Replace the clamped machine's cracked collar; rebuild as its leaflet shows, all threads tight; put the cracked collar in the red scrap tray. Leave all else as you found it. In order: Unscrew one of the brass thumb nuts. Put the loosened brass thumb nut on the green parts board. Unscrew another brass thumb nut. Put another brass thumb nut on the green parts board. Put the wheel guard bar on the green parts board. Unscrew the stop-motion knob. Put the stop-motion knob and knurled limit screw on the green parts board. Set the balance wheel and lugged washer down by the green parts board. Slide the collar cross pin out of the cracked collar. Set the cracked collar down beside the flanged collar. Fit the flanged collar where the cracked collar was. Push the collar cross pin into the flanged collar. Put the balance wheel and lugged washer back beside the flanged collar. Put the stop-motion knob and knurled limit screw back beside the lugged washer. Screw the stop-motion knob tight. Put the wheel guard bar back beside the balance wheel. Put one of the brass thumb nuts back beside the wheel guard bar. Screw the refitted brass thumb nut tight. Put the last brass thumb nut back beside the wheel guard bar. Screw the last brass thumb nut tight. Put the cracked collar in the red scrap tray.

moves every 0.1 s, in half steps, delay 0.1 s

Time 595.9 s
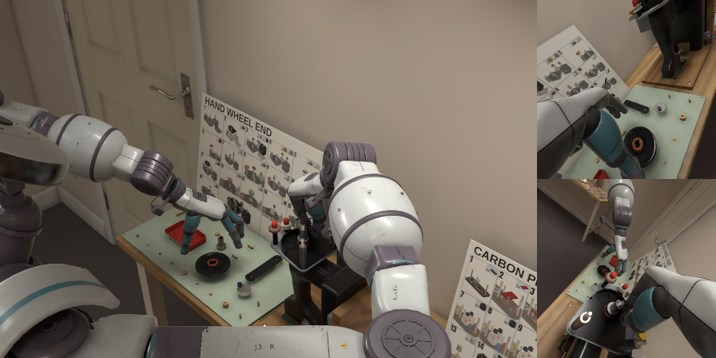C534 R514727541511599506440502580000t521549653i525568655m509555585e538683408 L451772585501600500402501479115t521510653i534375655m510375654e318684607

hold
hold
hold
R499500498
hold
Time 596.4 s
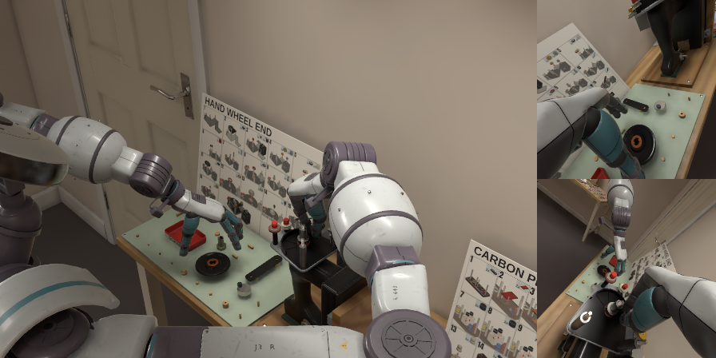C534 R515727541511599506440502580000t521549653i525568655m509555585e538683408 L450772586501600500402501479115t521510653i534375655m510375654e317684607

R498500496
R498500496
R498500496
R496500497
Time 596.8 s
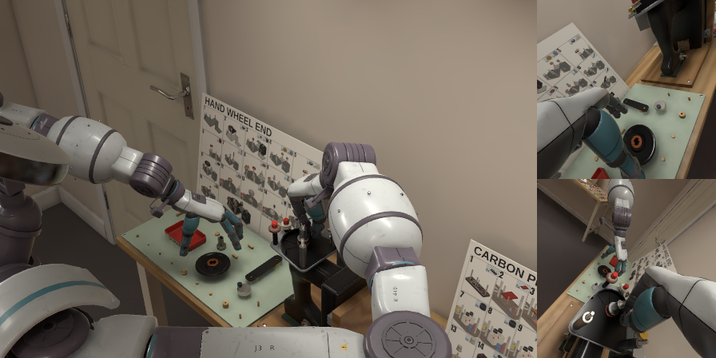C534 R514727540511599506440502580000t521549653i525568655m509555585e538683408 L450772586501600500402501479115t521510653i534375655m510375654e317684607

hold
R496500497
hold
R498500496
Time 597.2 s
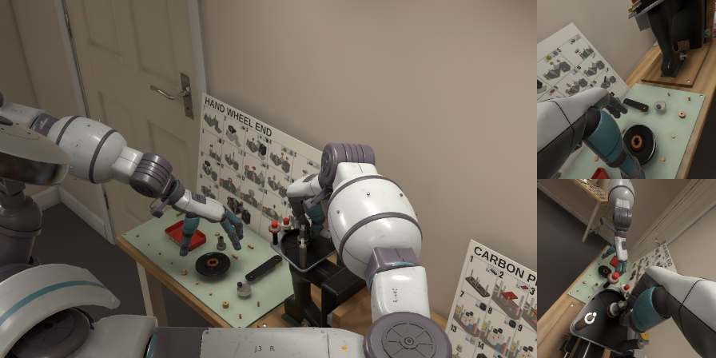C534 R514727540511599506440502580000t521549653i525568655m509555585e538683407 L450772586501600500402501479115t521510653i534375655m510375654e317684607

hold
R498502496
hold
hold
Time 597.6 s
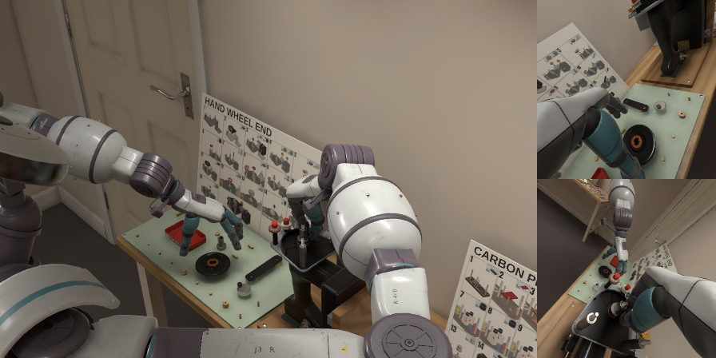C534 R513727539511599506440502580000t521549653i525568655m509555585e537683407 L450772586501600500402501479115t521510653i534375655m510375654e317684607

hold
R500500500500504500500
R500500500500510500500
R502498499500514500500
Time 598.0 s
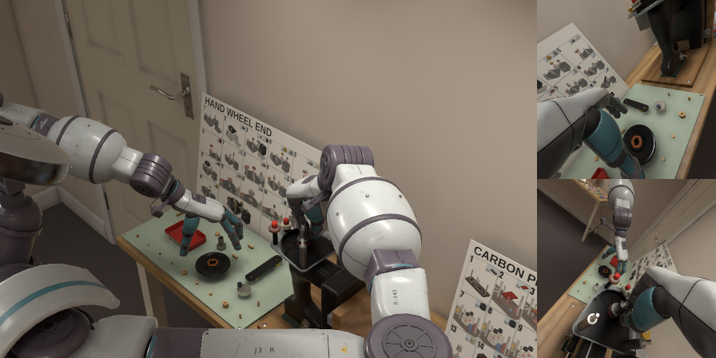C534 R513727539511599506442502581000t521549653i525568655m509555585e537683406 L450772586501600500402501479115t521510653i534375655m510375654e317684607

R503498496500516500500
R503500496502512499500
R498500496
R498500496500502500500
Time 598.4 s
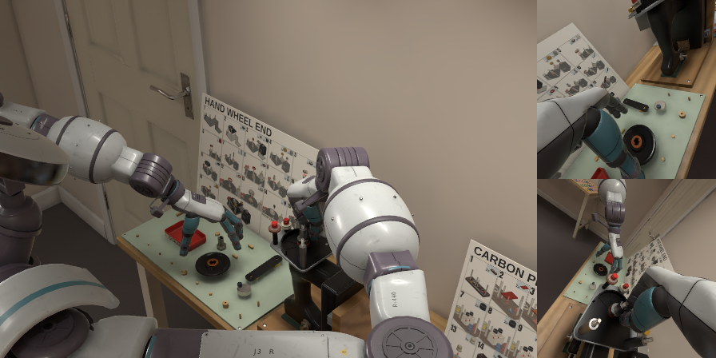C534 R514727538512599505450502586000t521549653i525568655m509555585e537683405 L450772586501600500402501479115t521510653i534375655m510375654e317684607

R496500497
hold
hold
hold
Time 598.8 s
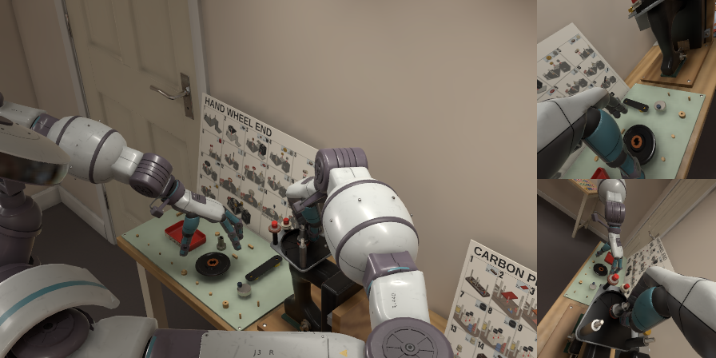C534 R513727538512599505450502587000t521549653i525568655m509555585e537682404 L450772586501600500402501479115t521510653i534375655m510375654e317684607

Rt500502499i500498499
Rt500499500i500499500
Ri500501500
Ri500501500
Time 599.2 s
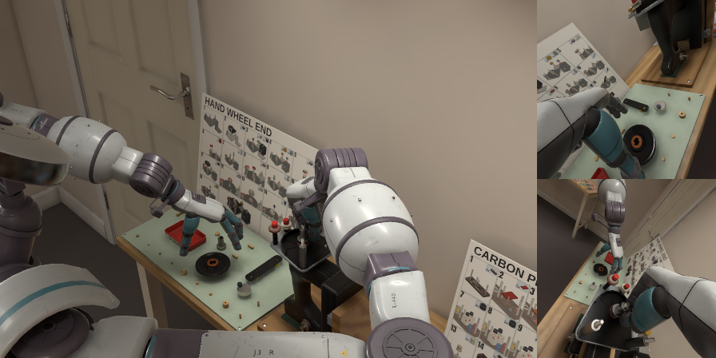C534 R513727538512599505450502587000t521547653i524569655m509555585e537682404 L450772586501600500402501479115t521510653i534375655m510375654e317684607

Rt500499500i500502500
hold
Rt500498500i499502500
Ri500501500m500500503
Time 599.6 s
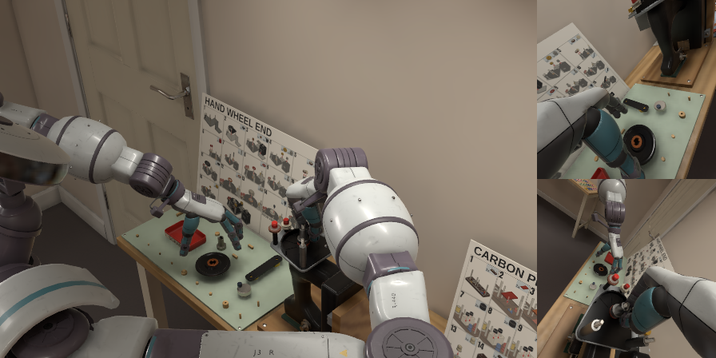C534 R513727538512599505450502587000t521546653i524571655m509555585e537682404 L450772586501600500402501479115t521510653i534375655m510375654e317684607

R503502501497500504500
R507502506493500508500
R510504511490500511500m500499505
R510504511486500513500
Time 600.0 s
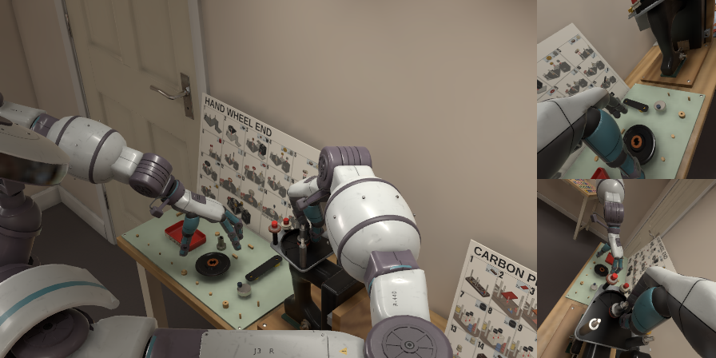C534 R514727538508600502450503586000t521545653i524571655m509555588e537683405 L450772586501600500402501479115t521510653i534375655m510375654e317684607

R509504509489500510500m500500504
Re501494511
hold
R499500498500500500500
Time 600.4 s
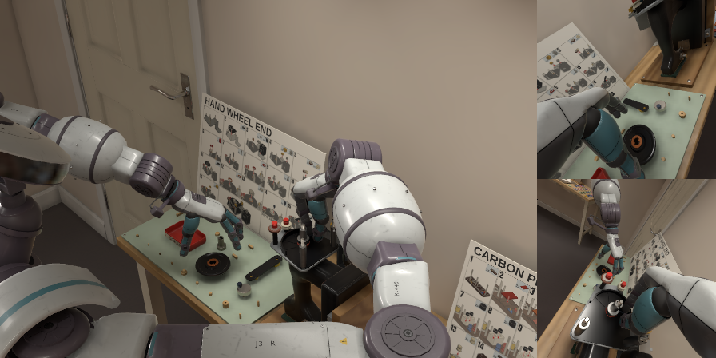C534 R515728540503600496450505586000t521545653i524571655m509554593e538683410 L450773586501600500402501479115t521510653i534375655m510375654e317684607

Rt500504500i500496500
Rt500506500i500495500
Ri500494500
Rt501503499i501497499
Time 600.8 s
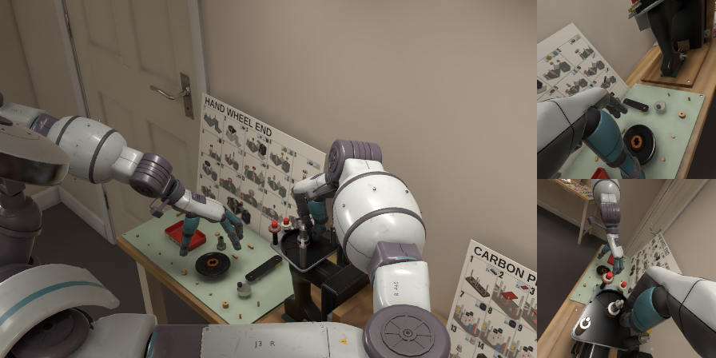C534 R515728540503600496450505586000t521548654i524569656m509555593e538683410 L450772586501600500402501479115t521510653i534375655m510375654e317684607

Rt501506497i501494497m500500496
hold
Rt501508498i501493498m500500496
Rm500500496
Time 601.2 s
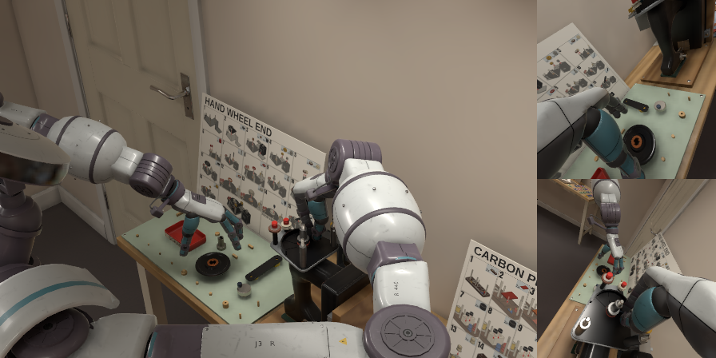C534 R515728540503600496450505586000t521549653i525568655m509555589e538683410 L450772586501600500402501479115t521510653i534375655m510375654e317684607

Ri501492498m500500496
hold
Rm500500496
R500498500
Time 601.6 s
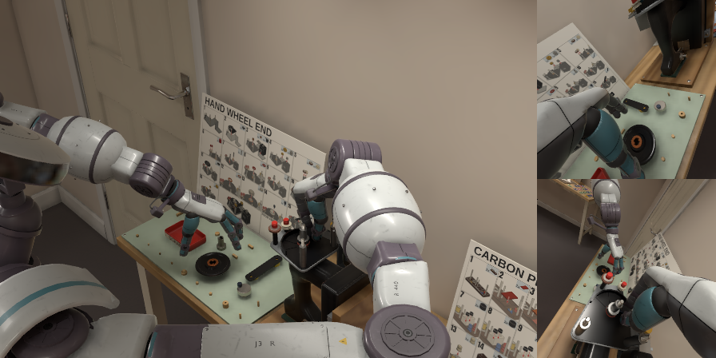C534 R515728540503600496450505586000t521549653i525568655m509555585e538683410 L450772586501600500402501479115t521510653i534375655m510375654e317684607

R497496499
R496494497m500501498
R496496495
R496498495
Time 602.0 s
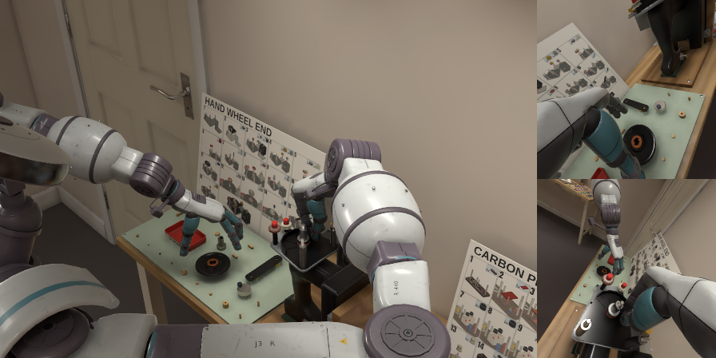C534 R515727539503600496450505586000t521549653i525568655m509555582e538682410 L450772586501600500402501479115t521510653i534375655m510375654e317684607

R496500495
R496500497
R496500497
R496500497
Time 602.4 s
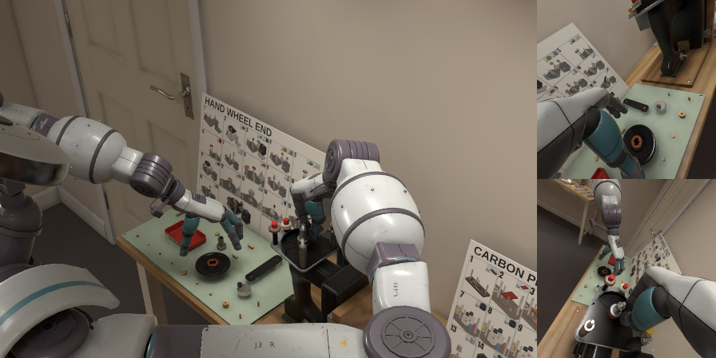C534 R514727539503600496450505586000t521549653i525568655m509556581e538682409 L450772586501600500402501479115t521510653i534375655m510375654e317684607

hold
hold
hold
Rt501504499i501496499
Rt499500500i500499500
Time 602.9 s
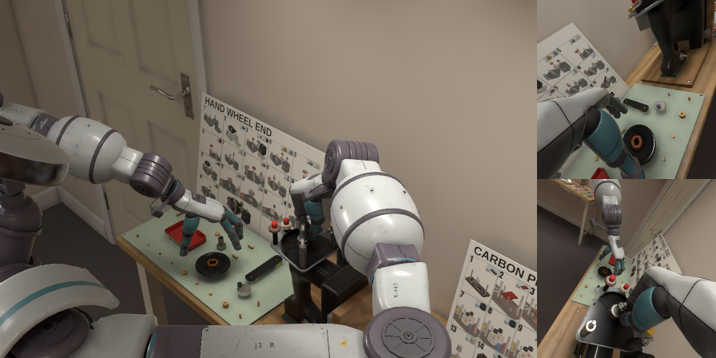C534 R513727538503600496450505586000t521549653i525568655m509556581e538682409 L450772586501600500402501479115t521510653i534375655m510375654e317684607

Rt500499500i500501500
hold
Rt501499500i500501500
Ri500501500
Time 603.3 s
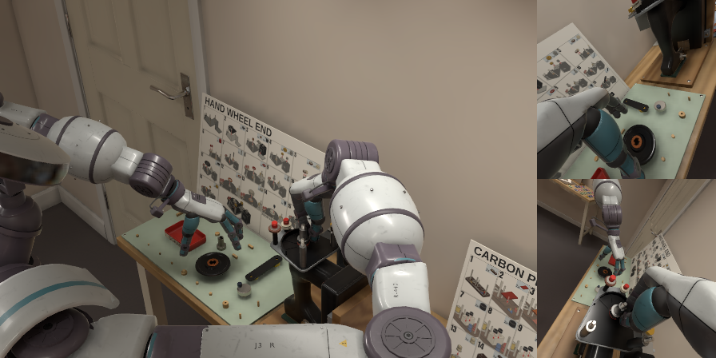C534 R513727538503600496450505586000t520547654i524569656m509556581e538682409 L450772586501600500402501479115t521510653i534375655m510375654e317684607

Rt500496500i499504500
Rt500497500i500503500
Ri500502500m500500502
hold
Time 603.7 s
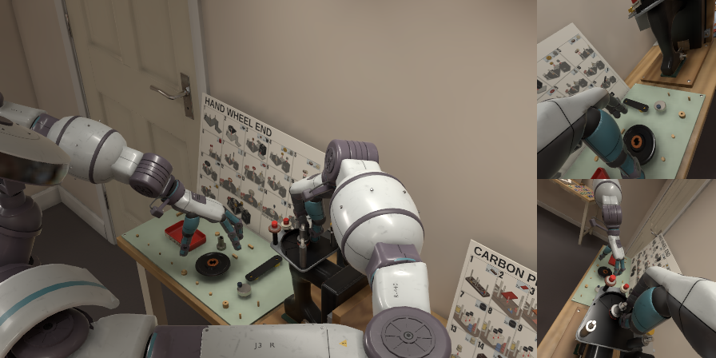C534 R513727538503600496450505586000t521544654i524572655m509556581e538682409 L450772586501600500402501479115t521510653i534375655m510375654e317684607

R503500501t501501500i500499500m500497506
R504502505m500499505
R507502506m500500503
R508502507m500501506
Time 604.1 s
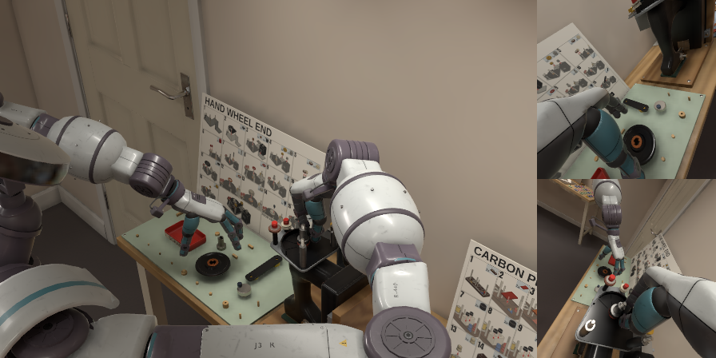C534 R514727539503600496450505586000t521545654i524572656m509554586e538682409 L450772586501600500402501479115t521510653i534375655m510375654e317684607

R507502506m500500506
hold
hold
Rt500503500i500497500
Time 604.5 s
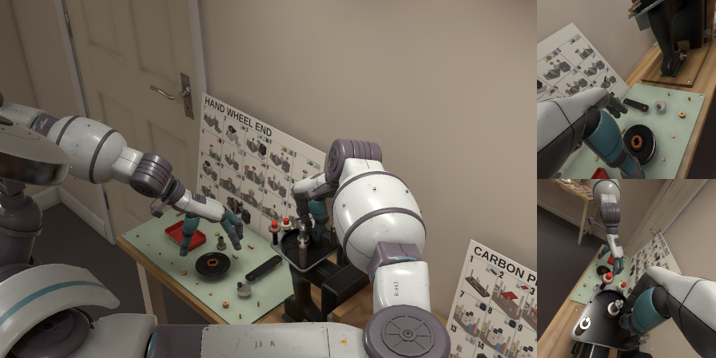C534 R515728540503600496450505586000t521545654i524571656m509554592e538683410 L450772586501600500402501479115t521510653i534375655m510375654e317684607

Rt500507500i501493500
Rt500503499i500496499
Rt500506498i501493498m500500498
Rt501507497i501493497m500499496
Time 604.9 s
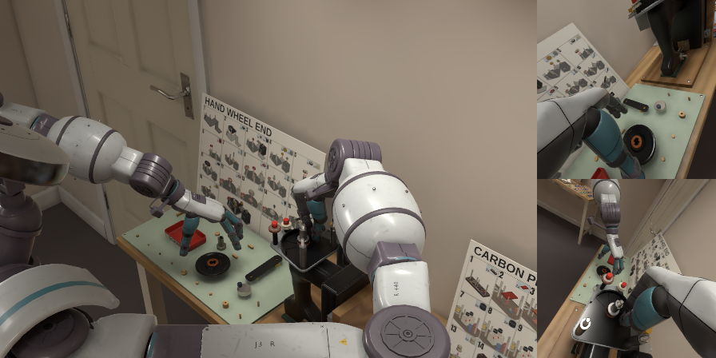C534 R515728540503600496450505586000t521548654i525568656m509554593e538683410 L450772586501600500402501479115t521510653i534375655m510375654e317684607

hold
Ri501494498m500500496
Rm500500496
Rm500500496
